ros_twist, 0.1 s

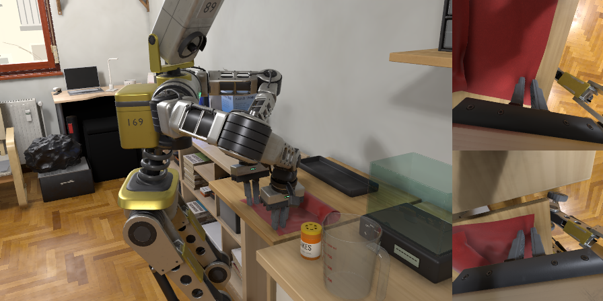R 321 -205 15, -6 16 -98, -92 -39 0, 14. L 262 -53 15, 7 -16 -98, -92 -38 0, 13. Base. Camera 175 -1191 568, 1 95 -32, 100 -2 -4

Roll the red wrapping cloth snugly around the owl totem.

right_twist: {linear: {x: 0.006, y: 0.002, z: 0.005}, angular: {x: 0.00, y: 0.00, z: 0.00}}
right_gripper: {position: 0.010}
left_twist: {linear: {x: 0.007, y: 0.003, z: 0.000}, angular: {x: 0.00, y: 0.00, z: 0.00}}
left_gripper: {position: 0.009}
cmd_vel: {linear: {x: 0.000, y: 0.000}, angular: {z: 0.00}}
